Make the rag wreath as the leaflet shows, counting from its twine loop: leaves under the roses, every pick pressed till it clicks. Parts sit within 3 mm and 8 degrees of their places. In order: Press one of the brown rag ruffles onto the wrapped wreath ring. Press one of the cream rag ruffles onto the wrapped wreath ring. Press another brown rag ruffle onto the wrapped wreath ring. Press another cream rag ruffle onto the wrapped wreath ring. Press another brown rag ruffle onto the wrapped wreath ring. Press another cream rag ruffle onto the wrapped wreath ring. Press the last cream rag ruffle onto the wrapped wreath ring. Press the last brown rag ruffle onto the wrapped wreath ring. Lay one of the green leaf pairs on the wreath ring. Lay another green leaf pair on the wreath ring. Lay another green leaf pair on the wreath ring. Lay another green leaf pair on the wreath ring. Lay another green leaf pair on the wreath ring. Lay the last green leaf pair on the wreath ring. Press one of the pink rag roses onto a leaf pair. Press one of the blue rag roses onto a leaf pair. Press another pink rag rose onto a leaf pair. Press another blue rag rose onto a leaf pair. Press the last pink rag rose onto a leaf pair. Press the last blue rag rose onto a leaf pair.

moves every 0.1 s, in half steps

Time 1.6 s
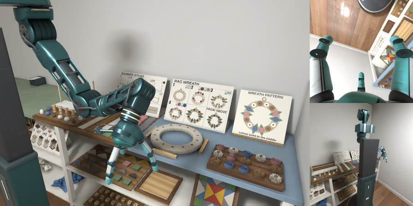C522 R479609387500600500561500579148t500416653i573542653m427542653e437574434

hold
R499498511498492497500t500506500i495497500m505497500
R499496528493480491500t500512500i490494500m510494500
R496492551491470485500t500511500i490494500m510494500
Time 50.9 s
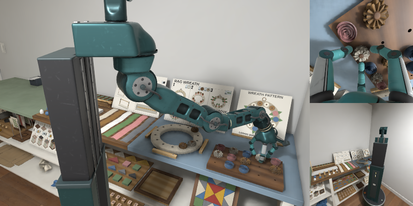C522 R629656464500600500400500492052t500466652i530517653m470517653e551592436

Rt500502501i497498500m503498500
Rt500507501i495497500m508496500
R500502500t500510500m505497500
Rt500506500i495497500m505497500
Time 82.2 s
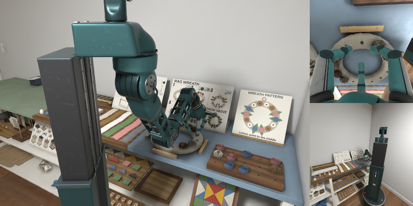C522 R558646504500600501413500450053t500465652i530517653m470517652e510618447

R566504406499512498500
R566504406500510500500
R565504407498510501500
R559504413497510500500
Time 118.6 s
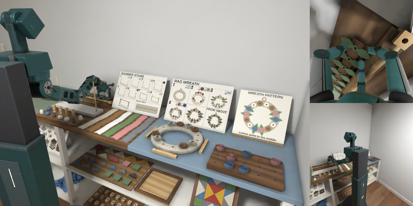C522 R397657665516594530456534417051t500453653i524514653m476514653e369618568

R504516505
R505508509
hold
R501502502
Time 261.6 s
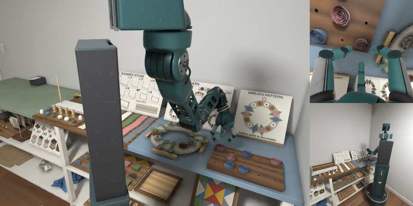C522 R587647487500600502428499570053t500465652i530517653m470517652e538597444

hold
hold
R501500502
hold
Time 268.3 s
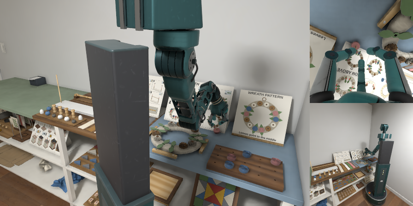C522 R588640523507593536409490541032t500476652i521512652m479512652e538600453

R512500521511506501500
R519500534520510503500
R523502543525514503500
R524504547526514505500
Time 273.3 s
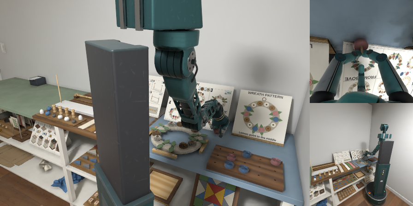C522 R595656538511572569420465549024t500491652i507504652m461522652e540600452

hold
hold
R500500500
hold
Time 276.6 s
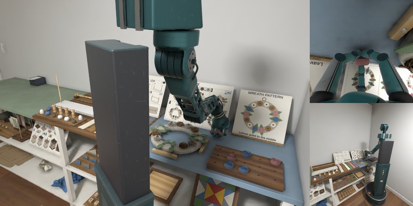C522 R593661524506593537422481560025t500491653i508504651m461522652e543595457

R496472478
R497464482
R499460488
R501462494
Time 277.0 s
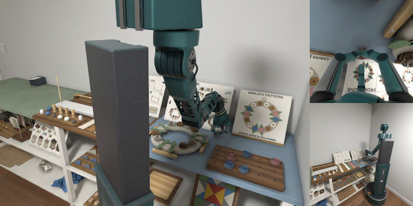C522 R593654521506593537422481560025t500491653i508504651m461522652e541598453

R500478497
R500492500
hold
hold
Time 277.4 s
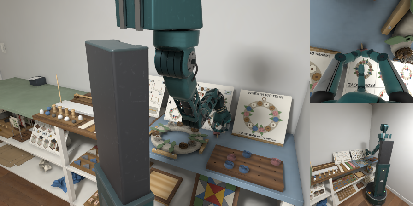C522 R593651520506593537422481560025t500491653i508504651m461522652e541598453

hold
Rt500497499i503501500m502499501
hold
Rm502499501
Rt500497499i503501500m503498501
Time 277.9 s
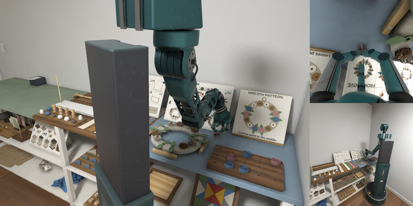C522 R593651520506593537422481560028t500488652i510506651m463521653e541598453

Rt500497499m504498500
Rt500497499i503501500m504498500
Rt500497499i503501500m504498500
Rt500497499m504498500
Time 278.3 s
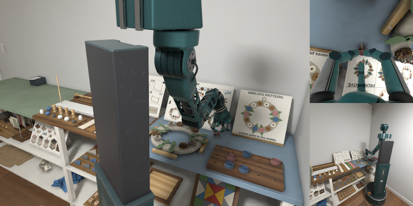C522 R593651520506593537422481560029t500485651i512507651m467519653e541598453

Rt500496500i503501500m504498500
Rt500495501m504498500
Rt500494501i503501500m504498500
Rt500494501i503501500m504498500
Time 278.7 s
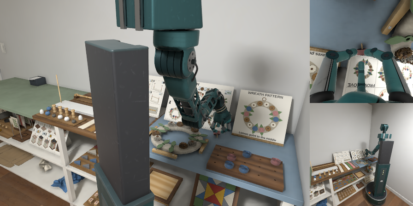C522 R593651520506593537422481560031t500479651i515509651m471516653e541598453

Rt500494501m504498500
Rt500494501i503502500m504497500
Rt500494501i503502500m504498499e500508500
Rt500494500i503502500m503498499e500516500
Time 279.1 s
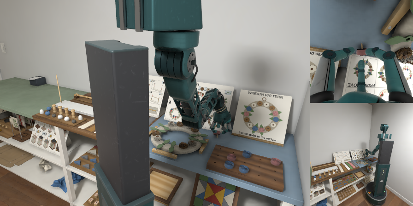C522 R593651520506593537422481560035t500471652i519511651m477514653e541599453

R500498500t500494500i504502500e501522502
Rt500494500i504502501e501524502
Rt500493501i504503501e502528503
Ri504503501e502530503
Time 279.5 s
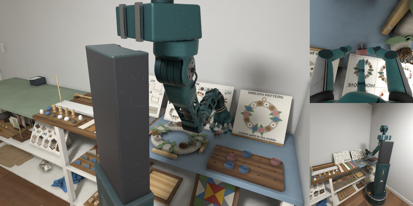C522 R593651520506593537422481560043t500463653i523513652m478513652e541604454

Ri504502500e504532505
Ri504502500e505534506
Ri504502500e506536508
Ri505503501e506536508
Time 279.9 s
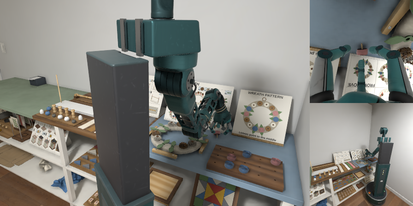C522 R593651520506593537422481560048t500461653i528516652m478513652e542611455

Re506534508
Ri504503500e507532509
Ri504502500e507530509
Re507528509
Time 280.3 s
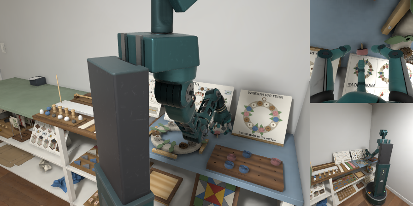C522 R593651520506593537422481560052t500461653i532519652m478513652e544619457

Re506524508
Re505522506
R500500500e505518506
R500502500e504514505
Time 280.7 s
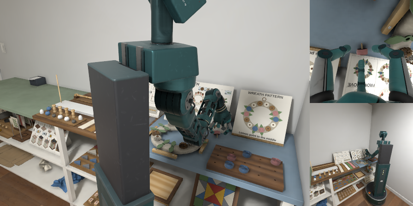C522 R593651520506593537422481560052t500461653i533519652m478513652e545623459

Re502510503
hold
hold
hold
hold
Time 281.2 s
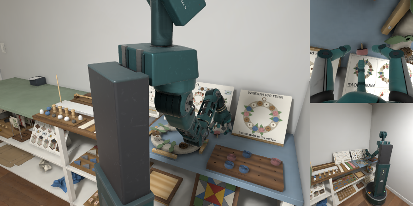C522 R593651520506593537422481560052t500461653i533519652m478513652e545625460

R502500516493496501500
R503498533484494502500
R504496548477494503500
R503498553474492502500
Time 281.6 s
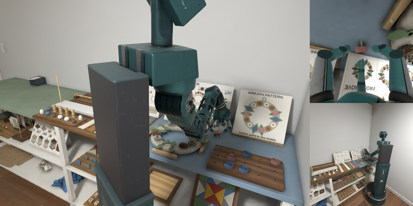C522 R593651526503596527420486559052t500461653i533519652m478513652e547617467

R502496549474492502500
R501496537478494502500
R502496519
hold
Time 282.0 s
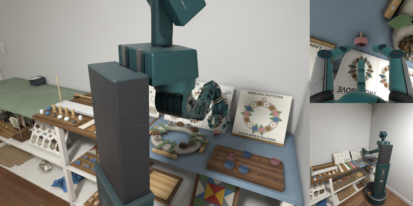C522 R594650534501599512418494557052t500461653i533519652m478513652e549601478

R502500499500500500500
hold
hold
hold
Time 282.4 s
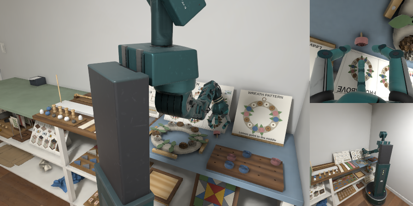C522 R594650534501599512418494557052t500461653i533519652m478513652e549600478

R499516498
R499528496500498500500
R498532497
R500530500
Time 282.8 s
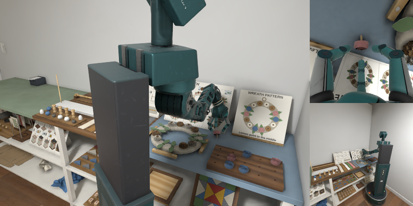C522 R593655533501599512417494556052t500461653i533519652m478513652e549602478

R500530503
R500526503
R500516503
R500506500
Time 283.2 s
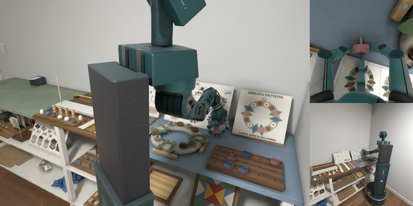C522 R593660534501599512417494556052t500461653i533519652m478513652e549602478

hold
hold
Rt500504500i497498501
hold
hold
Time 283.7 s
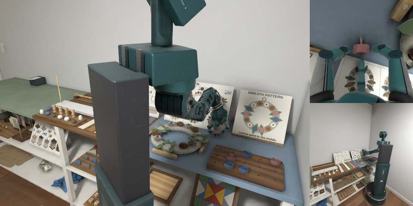C522 R593660534501599512417494556049t500464653i532518653m478513652e549602478

Ri496498500
Ri496498500
Ri496498500
Rt500501499i496497499
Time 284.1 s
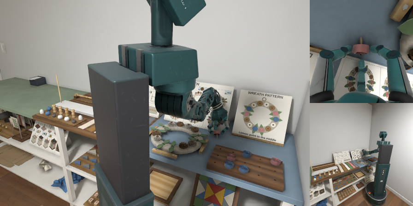C522 R593660534501599512417494556046t500465653i529517653m478513652e549602478

Ri495497499
Rt500502498
Rt500503498
Rt500504498
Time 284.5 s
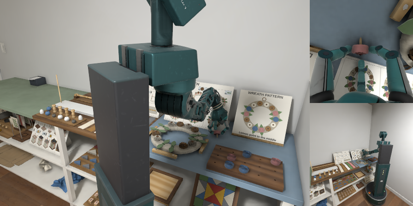C522 R593660534501599512417494556045t500464652i527515653m478513652e549602478

Rt500505499
R500496500
R500482500501500502500
R500464500504496502500
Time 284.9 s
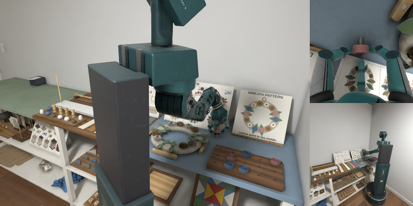C522 R593658534500599513417493556045t500465652i527516654m478513652e549602478

R502450496514490505500
R501448492523482510500
R498458478529478511500
R498472461530478510500
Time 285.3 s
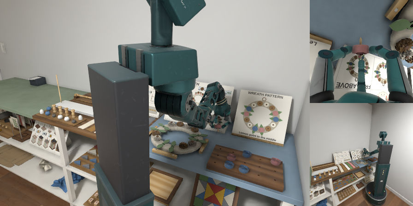C522 R593648532493596527412481544045t500465652i527516654m478513652e550611471

R492482441530480510500
R490488425532480508500
R486492410531480507500
R485496403529480505500
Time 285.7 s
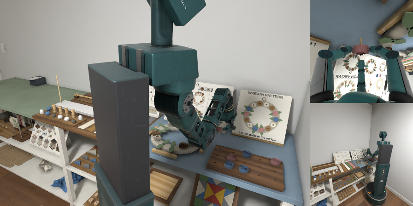C522 R591645520484588544409470527045t500465652i527516654m478513652e550627453

R486500407531482504500
R488502413534482504500
R489502417534482504500
R489502420532484503500
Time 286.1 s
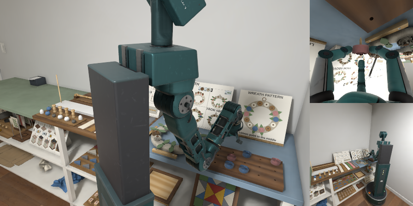C522 R587645498474573563407463504045t500465652i527516654m478513652e545638433

R490502435527486502500
R492500453520490500500
R496500475510496500500
hold
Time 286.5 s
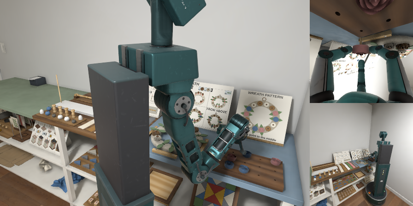C522 R585644488469563571407464492045t500465652i527516654m478513652e540642422

hold
hold
hold
hold
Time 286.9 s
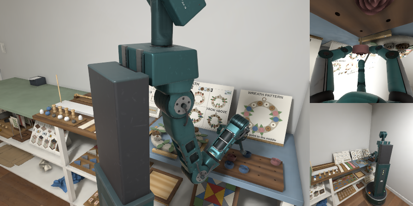C522 R585645488469563571407463492045t500465652i527516654m478513652e540642422

R502512499504498502500
R503522500505498504500
R502524499505500504500
R502520499
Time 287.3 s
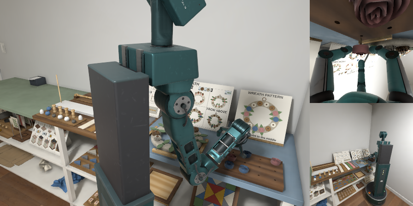C522 R586649488467560573408462490045t500465652i527516654m478513652e539643421

R500516500
R500514500
hold
hold
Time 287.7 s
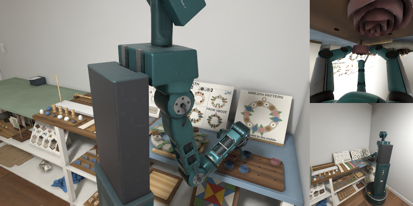C522 R586651488467560573408462490045t500466652i527516654m478513652e537643420

hold
R500510500
R500518500
R500514500
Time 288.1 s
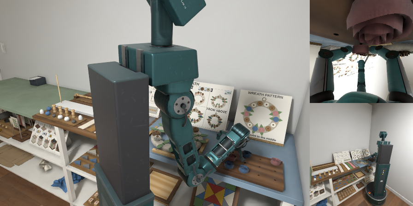C522 R586653488467560573408462490045t500466652i527516654m478513652e536644420

hold
hold
Rt500493500i504502500
hold
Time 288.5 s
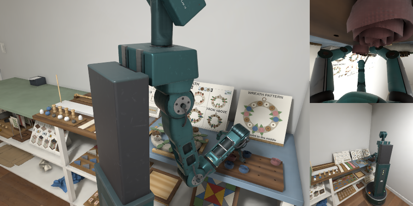C522 R586653488467560573408462490048t500462652i529517654m478513652e536644420

Rt500492501
Rt500492500i503502499
Rt500495500i503502499
hold
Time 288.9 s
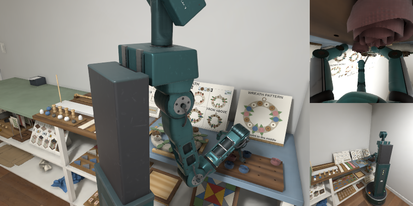C522 R586653488467560573408462490056t500454652i532519653m478513652e536644420

Ri504502500
Rt500500501i504502500
hold
hold
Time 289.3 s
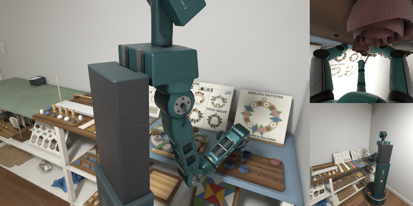C522 R586653488467560573408462490059t500454653i536521653m478513652e536644420

R500486500t500505500i495497500m492505500
R500472500t500511500i495497500
R500460500t500507500i495497500
R500456500t500506500i497498500
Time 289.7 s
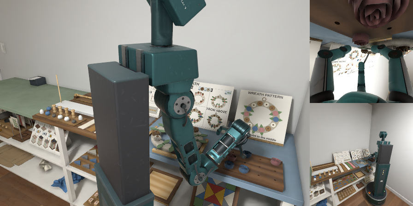C522 R586647488467560573408462490056t500462653i532518653m470517652e538643421

R500462500t500502499i496498499m502499499
R500474500t500506498i491495497m508495497
Rt500501500i500500499m499500500
R500496500i502501501
